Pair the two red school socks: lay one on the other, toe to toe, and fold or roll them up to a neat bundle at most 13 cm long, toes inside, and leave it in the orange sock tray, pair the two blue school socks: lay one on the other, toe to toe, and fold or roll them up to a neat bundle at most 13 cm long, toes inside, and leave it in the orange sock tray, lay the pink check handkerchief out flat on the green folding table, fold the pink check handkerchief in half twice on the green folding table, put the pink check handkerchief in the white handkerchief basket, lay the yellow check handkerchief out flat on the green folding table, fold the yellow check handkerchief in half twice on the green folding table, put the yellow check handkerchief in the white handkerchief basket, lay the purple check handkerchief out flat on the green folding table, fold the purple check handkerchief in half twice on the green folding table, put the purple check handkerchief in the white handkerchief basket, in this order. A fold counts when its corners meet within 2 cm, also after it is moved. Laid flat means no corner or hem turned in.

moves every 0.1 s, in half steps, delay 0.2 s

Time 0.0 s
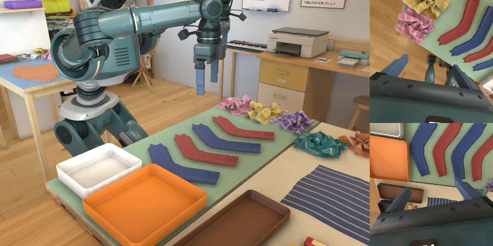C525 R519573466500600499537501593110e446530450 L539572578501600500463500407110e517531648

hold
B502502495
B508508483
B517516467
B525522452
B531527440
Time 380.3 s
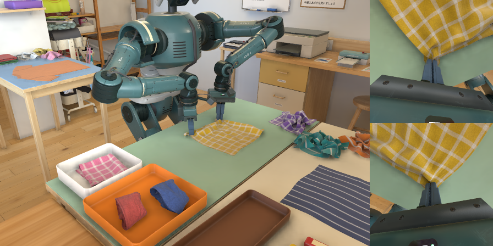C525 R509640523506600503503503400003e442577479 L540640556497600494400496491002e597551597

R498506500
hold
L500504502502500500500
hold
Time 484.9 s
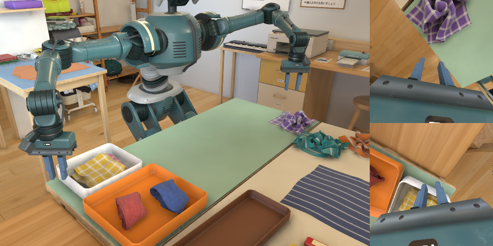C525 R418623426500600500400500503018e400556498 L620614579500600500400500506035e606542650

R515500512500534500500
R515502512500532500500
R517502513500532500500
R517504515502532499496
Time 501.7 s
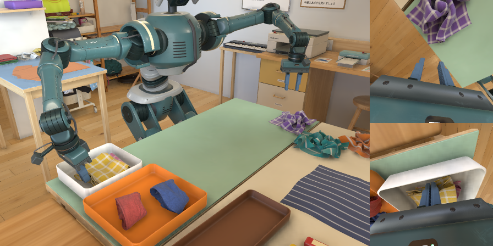C525 R429638444518597519427500569002e399555500 L620614579500600500400500506035e606542650

R503490495
R505492495
R505490495
R505492495
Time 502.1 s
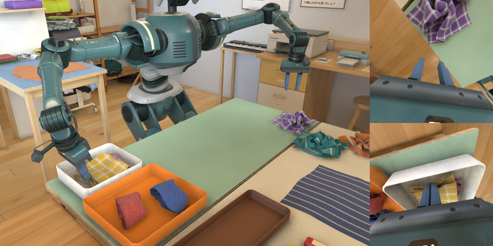C525 R430635443518597519427500569002e399555500 L620614579500600500400500506035e606542650

R505494495
R505494495
R505494495
R506494493
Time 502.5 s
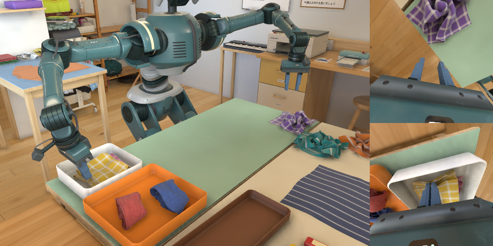C525 R431633442518597519427500569002e399556499 L620614579500600500400500506035e606542650

R506494491
R508498492
R508500494
R508500494
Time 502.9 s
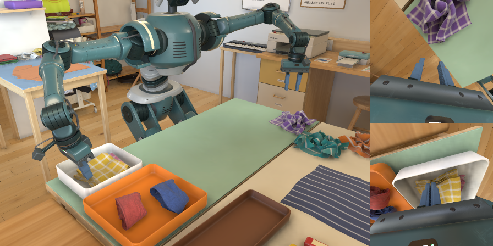C525 R432632441518597519427500569002e400557498 L620614579500600500400500506035e606542650

R506502491
R506504491
R506504491
R508504494
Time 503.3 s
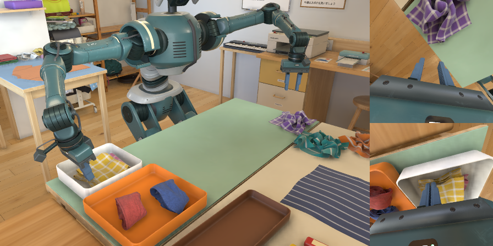C525 R434633439518597519427500569002e401558497 L620614579500600500400500506035e606542650

R506504493
R504506493
R503508495
R505506497
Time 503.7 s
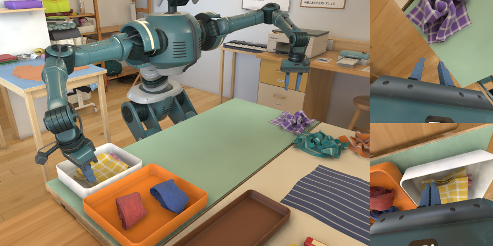C525 R435633437518597519427500569002e403560496 L620614579500600500400500506035e606542650

R503504497
hold
hold
R500500500
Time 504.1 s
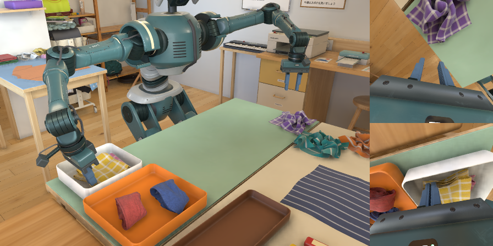C525 R436635436518597519427500569002e404561495 L620614579500600500400500506035e606542650

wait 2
R498500500498500501500
R497498497497500503500
R497496497497500503500
R497494495495500505500
R493494494492500506500
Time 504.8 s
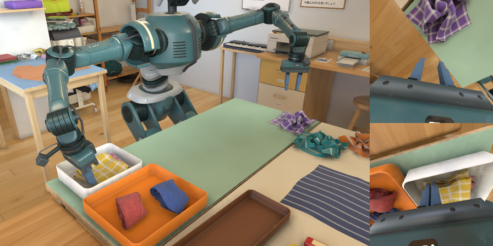C525 R436634436516597518427500569002e404561495 L620614579500600500400500506035e606542650

R491494494492500506500
R491498494494500507500
R491500494494500507500
R489500495494500507500
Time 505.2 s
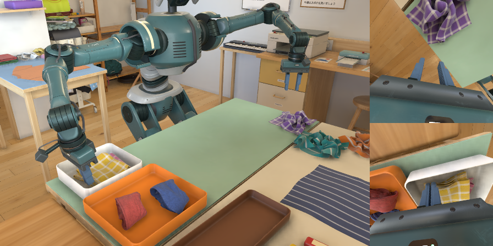C525 R434633435512598513427500569002e403559496 L620614579500600500400500506035e606542650

R486498497492500506500
R484500498492500506500
R484502498494500507500
R485502500494500507500
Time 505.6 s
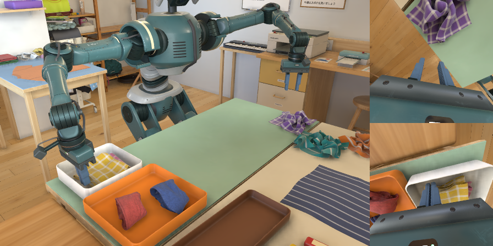C525 R432633434507599507427500569002e402558497 L620614579500600500400500506035e606542650

R484500504492500506500
R483500508
R483502512
R482506516500500502500
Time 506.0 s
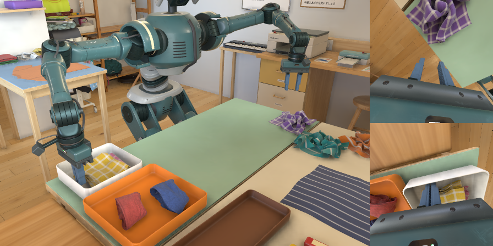C525 R428633434503600502427500569002e400556499 L620614579500600500400500506035e606542650

R480506515
R480506515
R482508516
R486510515
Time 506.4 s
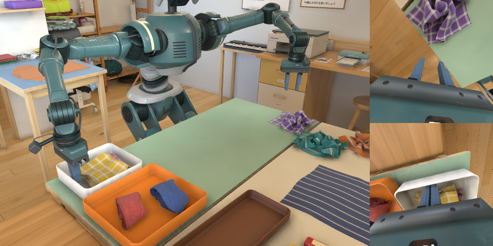C525 R424634437502600502427500569002e397553501 L620614579500600500400500506035e606542650

R491510510498500501500e492502508
R495514505e498504501
R498516501500500500500e503504495
R498516501e503506495
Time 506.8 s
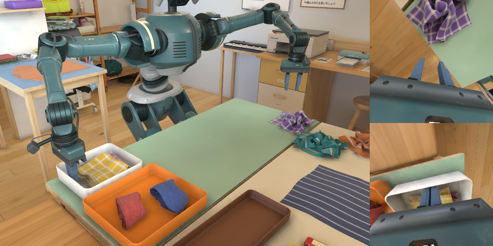C525 R421637440501600501427500569002e395552504 L620614579500600500400500506035e606542650

R498512500
R500508500
hold
R500500500
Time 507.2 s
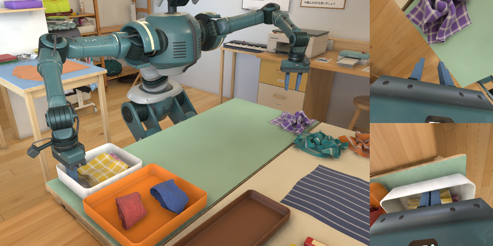C525 R421640440501600501427500569002e396553503 L620614579500600500400500506035e606542650

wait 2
R503500503500500498500
R507500506503500497500
R508500508505500497500
R508500508505500497500
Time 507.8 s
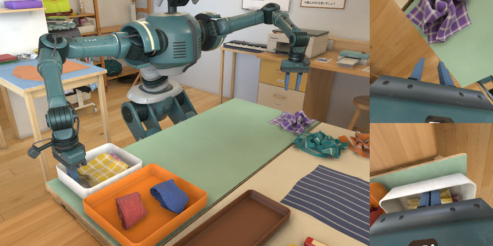C525 R421640440502600502427500569002e396553503 L620614579500600500400500506035e606542651

R508498508505500495500
R507496506505500495500
R503494503505500495500
R503490503505500495500
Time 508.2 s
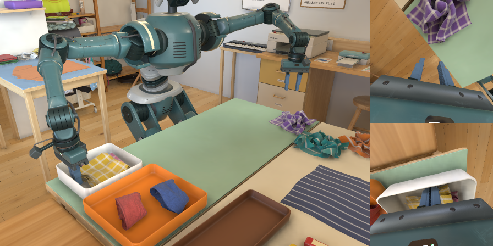C525 R423640442504600505427500569002e396553503 L620614579500600500400500506035e606542651

R503490505505500495500
R503492503503500495500
R503494503505500495500
R503496505505500495500
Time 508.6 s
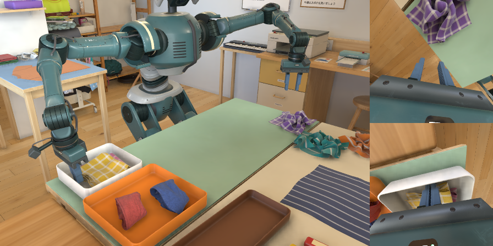C525 R424638443508599510427500569002e396553503 L620614579500600500400500506035e606542651

R505496505505500495500
R505496505505500495500
R505498503505500495500
R505500505505500495500
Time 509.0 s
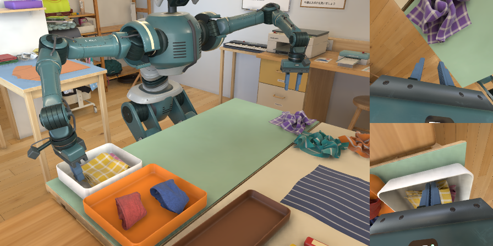C525 R425637444512598513427500569002e396553503 L620614579500600500400500506035e606542650

R505500505505500495500
R505498505505500495500
R505500505503500495500
R503500505
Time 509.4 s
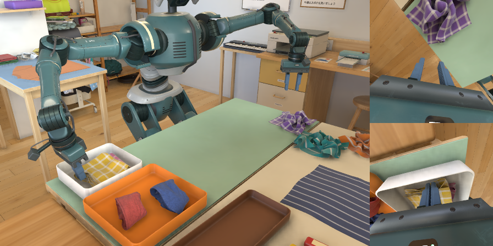C525 R426636445516597517427500569002e397554502 L620614579500600500400500506035e606542650

hold
R500500502502500500500
hold
hold
